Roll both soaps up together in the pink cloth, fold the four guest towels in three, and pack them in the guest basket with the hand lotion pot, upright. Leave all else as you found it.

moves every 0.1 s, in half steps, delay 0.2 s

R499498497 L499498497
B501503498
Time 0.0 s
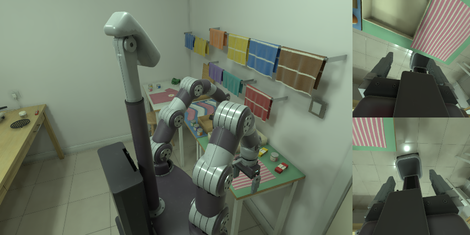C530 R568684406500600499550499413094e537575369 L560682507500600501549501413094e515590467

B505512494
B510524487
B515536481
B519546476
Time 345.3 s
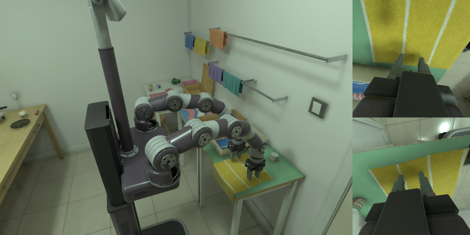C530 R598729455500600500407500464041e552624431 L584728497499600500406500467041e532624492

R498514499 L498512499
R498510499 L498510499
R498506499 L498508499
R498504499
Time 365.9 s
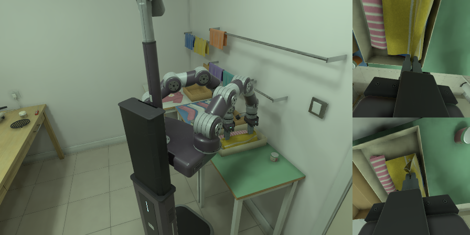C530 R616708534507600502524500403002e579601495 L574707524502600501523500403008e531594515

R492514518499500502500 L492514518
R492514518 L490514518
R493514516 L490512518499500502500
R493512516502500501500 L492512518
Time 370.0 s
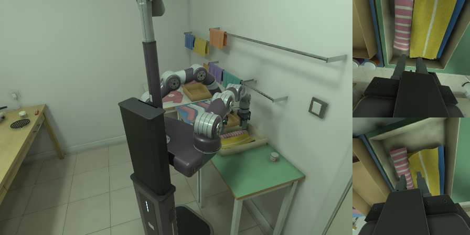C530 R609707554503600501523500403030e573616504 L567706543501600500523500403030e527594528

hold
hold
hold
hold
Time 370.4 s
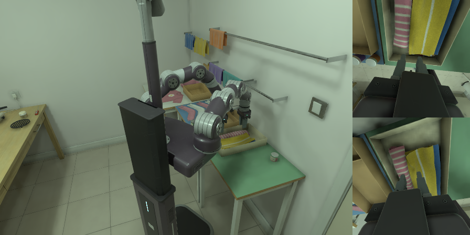C530 R608705553503600501523500403030e573610503 L566703542501600500523500403030e526591527

R502494486501502498503 L495494498
R509494474502504496508 L489492500
R518492460501504494500 L485488500
R522492451501506492505 L481486498
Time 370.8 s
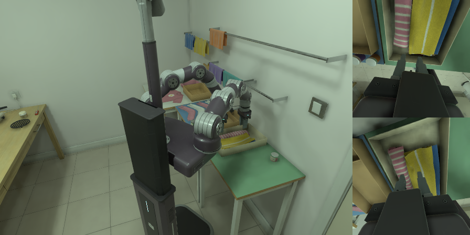C530 R609704551504600501522500403038e573609503 L566703542501600500523500403030e526590526

R524492445502508490500 L478484499
R525494443500508489505 L477482498
R525496443500508489500 L477482498
R526496446501508492504 L477484498
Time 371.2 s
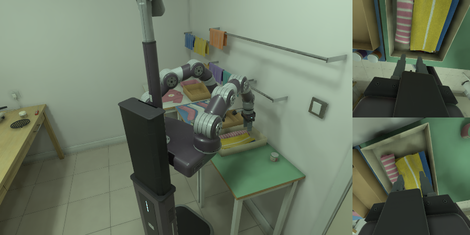C530 R614703541510599502518500402048e575601498 L562700542501600500523500403030e523587526

R526496446501508492500 L476484500
R528498447500508491504 L474482499
R527500444500508491500 L472482499
R527502444500510491504 L470482498
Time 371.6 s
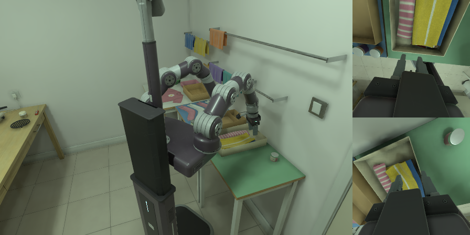C530 R621703528517598502511500401056e578595491 L557696542501600500523500403030e519581526

R529504445500510491500 L469482497
R529506445500510491504 L469482497
R528508447500510491500 L470482498
R527510449499510493504 L470482498
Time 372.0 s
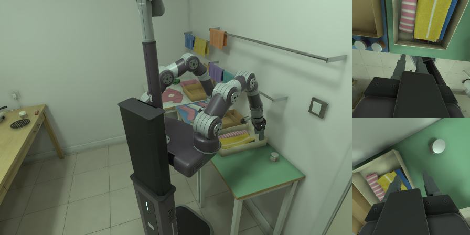C530 R626704517523597501505500400064e581593487 L551693542501600500523500403030e516578526

R527510449499510493500 L470484500
R526512450500510491500 L472486499
R525518454501508494500 L474486499
R527524457500506496500 L475486498
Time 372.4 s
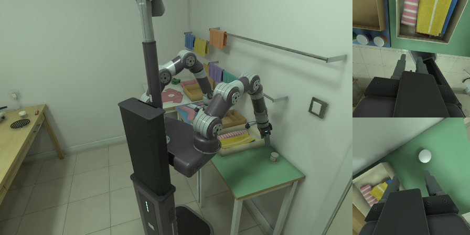C530 R633707505528596499497500400068e584595481 L545689541501600500523500403030e511572526

R525528463498506495500 L477488498
R520526469500506496503 L483490499
R516520479500504496500 L485494500
R511514485 L489496500
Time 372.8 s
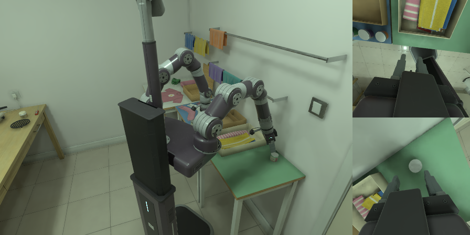C530 R638713498531595498493500400070e587599478 L541687541501600500523500403030e509570525

R504508491
L496498498
hold
R497496501
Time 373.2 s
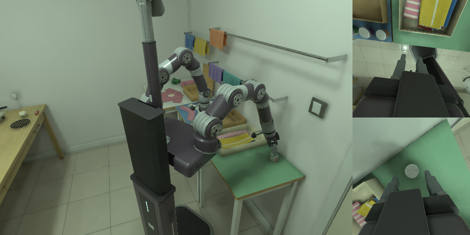C530 R640716495532595497492500400071e589602476 L539687541501600500523500403030e507569525

hold
hold
R497498501 L497500501
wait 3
R498502499500502500497
R502510496500502500494
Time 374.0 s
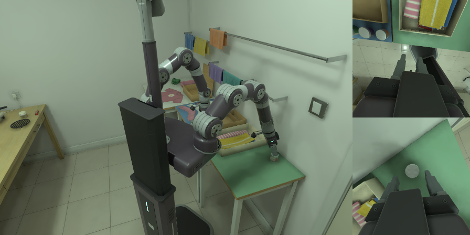C530 R640716495532595497492500400071e589602476 L539687541501600500523500403030e507569525

R504518495501500498500 L497498501
R507522494
R506524496e514524504 Le500500500
R508524497500500500496
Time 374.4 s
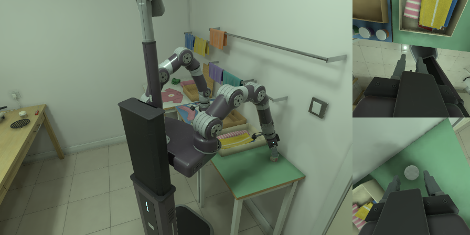C530 R641719495532595497491500400065e590605476 L539687541501600500523500403030e507569525

R507526499
R507526499
R505522498
R505518498501500498497
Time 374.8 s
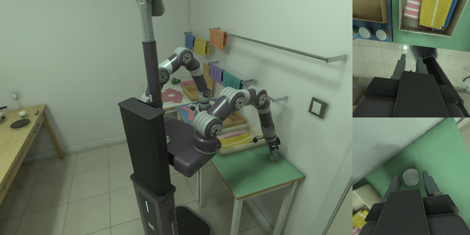C530 R643725494532595497491500400061e592610477 L539687541501600500523500403030e507569525

R504514500
R502508501
R500502500
hold
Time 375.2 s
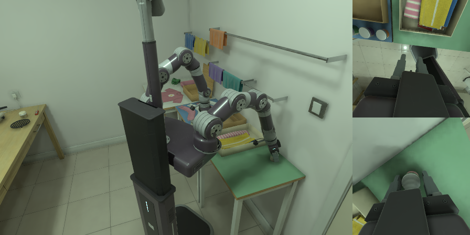C530 R645729494533595497491500400058e593615477 L539687541501600500523500403030e507569525

R498498499
hold
R498498499500500500496
hold
R498496499500500500496
R497496501
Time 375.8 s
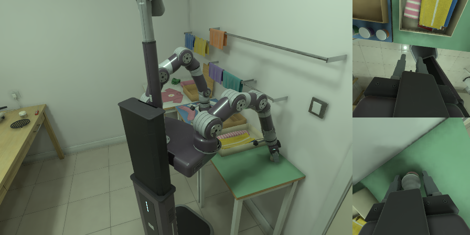C530 R645729494533594497491500400053e594616477 L539687541501600500523500403030e507569525

R497498501500500500496
hold
R498498499500500500496
hold
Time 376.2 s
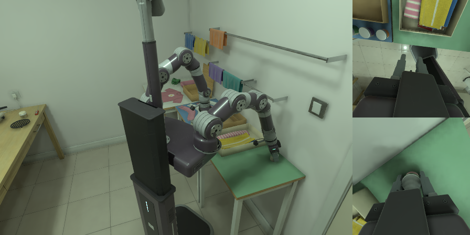C530 R645729494532595497491500400045e594616477 L539687541501600500523500403030e507569525

R496496498501500498496
hold
R498496499500500500500
hold
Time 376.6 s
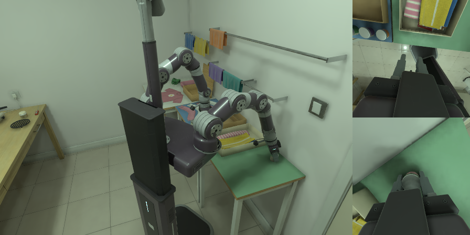C530 R645729494533594497491500400043e593616477 L539687541501600500523500403030e507569525

hold
hold
R497486501
R495474502
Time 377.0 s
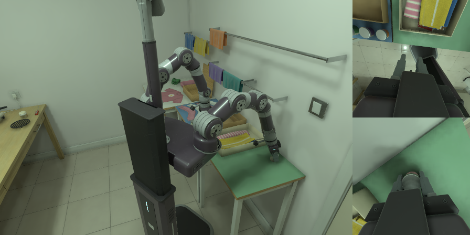C530 R645729494532595497491500400043e594616477 L539687541501600500523500403030e507569525

R493462506500498500500
R493456510498496499500
R490456518498496499500
R489460526500494500500
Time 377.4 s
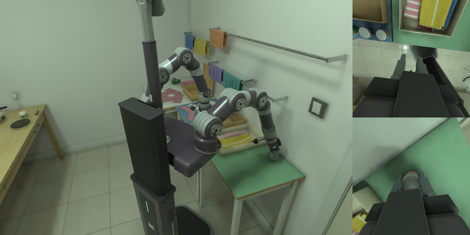C530 R645725495533594498492501400043e593611477 L539687541501600500523500403030e507569525

R487464534500492500500
R485468539499492502500
R484474546500492500500
R484484546500492500500
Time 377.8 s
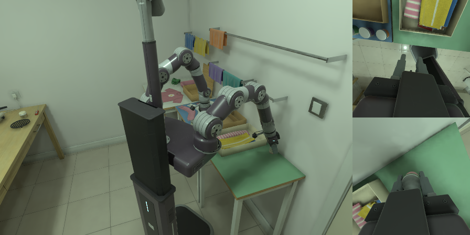C530 R643717500533594499496500400043e590605479 L539687541501600500523500403030e507569525

R488486547500490500500
R488488547500488500500
R488490547502488501500
R488492547502490501500
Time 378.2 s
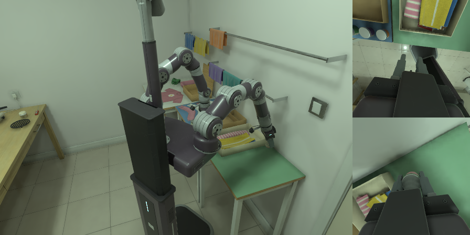C530 R641713510533594500503499400043e588603484 L539687541501600500523500403030e507569525

R489492550500490500500
R489496550500490500500
R489496550501488498500
R487498549501488498500
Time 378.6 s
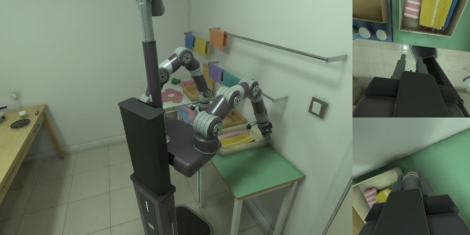C530 R639711520532595503511499401043e585604488 L539687541501600500523500403030e507569525

R488498547500490500500
R487500549502490501500
R488500547502488501500
R488502547501488498500
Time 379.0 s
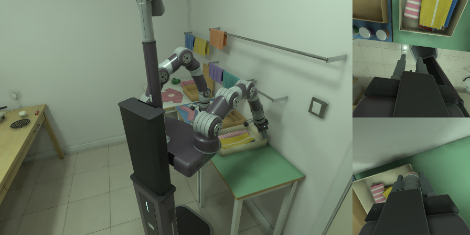C530 R637711531532595505519499402043e583607493 L539687541501600500523500403030e507569525

R489506541501492498500
R491508535503494499500
R491508525502494501500
R495504517500494500500
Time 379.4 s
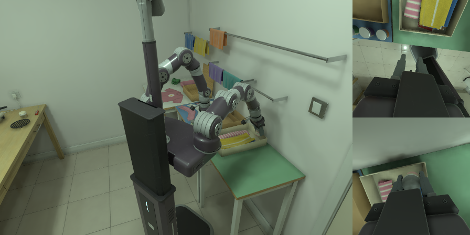C530 R635713541532594508526499403043e581612497 L539687541501600500523500403030e507569525

R497502507
R497498501
hold
hold
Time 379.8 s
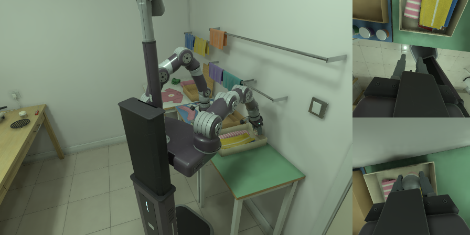C530 R634715545531595509529500404043e580616498 L539687542501600500523500403030e507569525

hold
hold
hold
R499498497
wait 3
R498504499
R498512499
R498520499
